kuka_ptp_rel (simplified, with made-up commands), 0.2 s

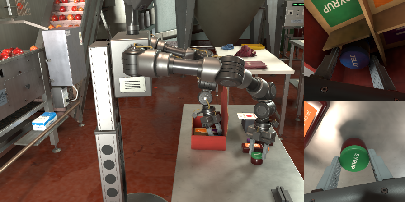R joints 88 21 -126 64 -64 14 -86, 590 -313 43, -10 -9 -99, 67 -74 0, 50. L joints 77 -12 -108 86 -58 -28 136, 446 -145 47, 26 -28 -93, 73 68 0, 55. Torso joints 805. Base. Camera 148 -1401 705, -1 94 -34, 100 0 -4

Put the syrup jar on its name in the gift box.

R: PTP_REL {A1 3.44, A2 3.63, A3 1.64, A4 7.75, A5 -1.38, A6 -1.72, A7 1.47}
R: GRIP(39.7)
L: PTP_REL {A1 2.70, A2 1.60, A3 2.69, A4 6.36, A5 -4.82, A6 0.07, A7 5.01}
